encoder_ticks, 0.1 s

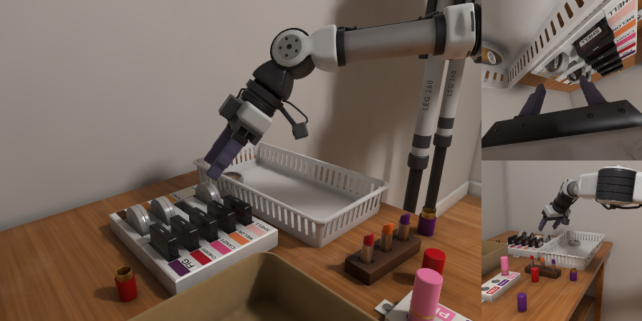R joints -23 97 97 91 -72 -51 -36, 863 -297 98, 50 -38 -78, 65 76 4, 66. Torso joints 574. Camera 1246 111 316, -69 -63 -36, -66 75 -3
1789,3148,3151,3086,1223,1473,1636,66,574

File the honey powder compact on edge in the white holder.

1774,3133,3127,3125,1114,1492,1819,66,573
